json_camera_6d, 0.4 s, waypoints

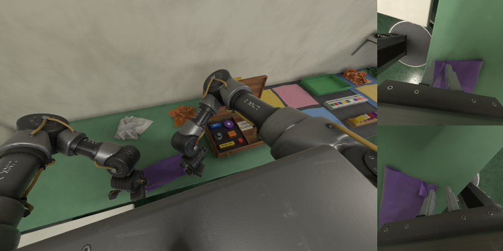R 18 238 654, 0 56 83, 88 40 -27, 24. L -215 304 609, 1 56 83, -29 -79 54, 24. Base. Camera 709, 0 -56 -83
{"right": {"position": [0.018, 0.238, 0.654], "rotation": [0.480, -0.725, 0.493, 0.877, 0.397, -0.270], "gripper": 0.024}, "left": {"position": [-0.215, 0.304, 0.609], "rotation": [-0.958, 0.240, -0.156, -0.286, -0.790, 0.542], "gripper": 0.024}, "base": [0.000, 0.000, 0.000]}

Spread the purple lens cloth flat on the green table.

{"right": {"position": [0.018, 0.233, 0.646], "rotation": [0.480, -0.726, 0.492, 0.877, 0.396, -0.271], "gripper": 0.024}, "left": {"position": [-0.214, 0.298, 0.600], "rotation": [-0.958, 0.239, -0.158, -0.286, -0.789, 0.543], "gripper": 0.024}, "base": [0.000, 0.000, 0.000]}
